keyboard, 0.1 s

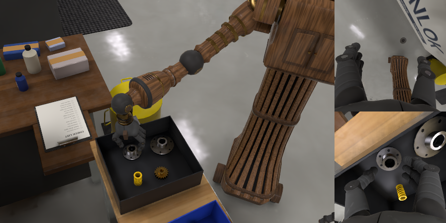R -90 1056 798, 11 99 0, 99 -11 -1, 58, tips 0 -39 145, 23 36 147, 0 36 147, -23 36 147. L 636 988 433, 0 100 0, -94 0 35, 126, tips 0 76 145, 23 -74 147, 0 -74 147, -23 -74 147. Camera 1125, 4 73 68, 100 -5 0

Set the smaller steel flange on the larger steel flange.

R> f8 x1
